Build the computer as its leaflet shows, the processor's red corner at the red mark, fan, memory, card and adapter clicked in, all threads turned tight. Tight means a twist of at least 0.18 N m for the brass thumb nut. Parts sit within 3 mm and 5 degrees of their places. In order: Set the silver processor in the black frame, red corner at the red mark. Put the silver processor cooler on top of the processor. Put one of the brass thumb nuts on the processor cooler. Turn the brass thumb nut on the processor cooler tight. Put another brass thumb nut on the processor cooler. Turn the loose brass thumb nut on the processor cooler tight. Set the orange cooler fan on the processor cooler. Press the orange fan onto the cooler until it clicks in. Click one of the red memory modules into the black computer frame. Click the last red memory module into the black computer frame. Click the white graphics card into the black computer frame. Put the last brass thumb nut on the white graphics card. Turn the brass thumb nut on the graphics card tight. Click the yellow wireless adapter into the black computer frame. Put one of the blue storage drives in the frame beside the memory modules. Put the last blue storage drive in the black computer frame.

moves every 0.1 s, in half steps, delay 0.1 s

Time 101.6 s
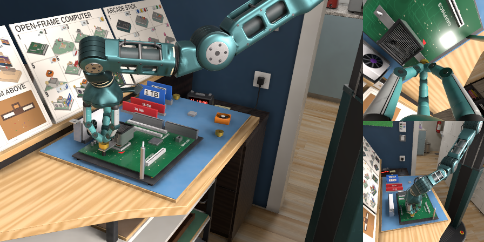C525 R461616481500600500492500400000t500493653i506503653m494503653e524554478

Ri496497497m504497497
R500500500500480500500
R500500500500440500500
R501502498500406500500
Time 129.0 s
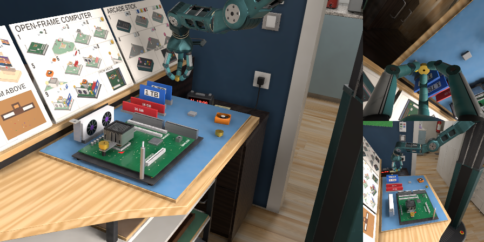C525 R508613604500600500488500401019t500483652i516509652m483510652e549542539

R489478458511500508500
R483480440516502513500
R477484417517504519500
R472486402518504521500
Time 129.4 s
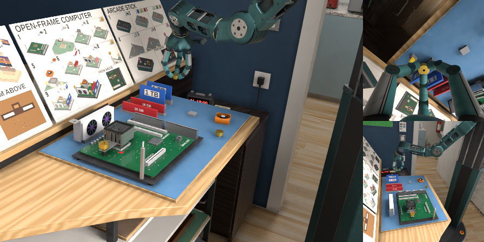C525 R505608597494600508487507401019t500483652i516509652m484510652e554552528

R471490395517504523500
R469494394514502524500
R468496396506502522500
R467498398501502519500
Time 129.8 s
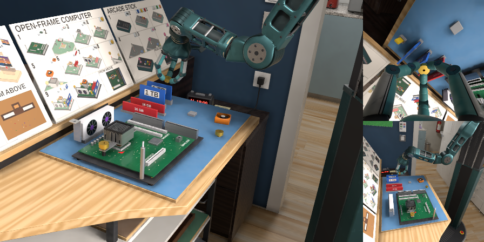C525 R498606575478595521483517403019t500483652i516509652m484510652e563562511

R466500399495504513500
R466504399490502506500
R466506399487502499500
R465508398483502493500
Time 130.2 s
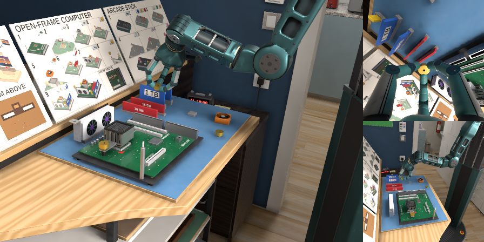C525 R491606554469593520479514403019t500483652i516509652m484510652e566564502

R463508397481502485500
R464510400481502480500
R464516400484504475500
R465520406486504472500
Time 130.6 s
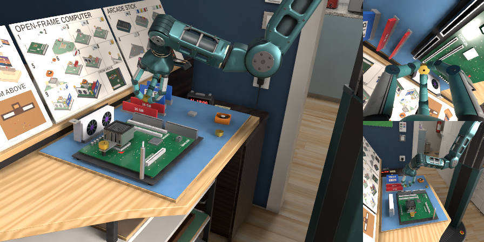C525 R484608532477597509478504403019t500483652i516509652m484510652e557562498

R469522419489502474500
R476524436491502479500
R485524457494502485500
R493520476496500491500
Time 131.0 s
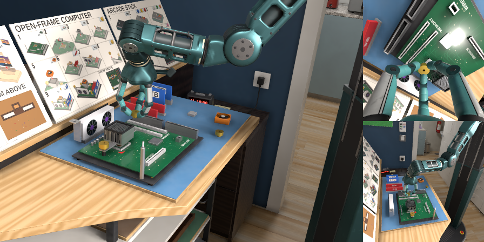C525 R478613514496600502476501403019t500483652i516509652m484510652e542553494

R497512489
R499506497
R500502500
hold
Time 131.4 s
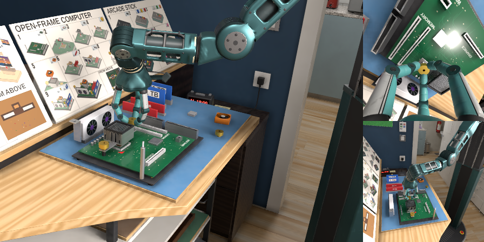C525 R477616511500600500476500403019t500483652i516509652m484510652e538551493

hold
R499500502
R500500504
R500502504
R499504502
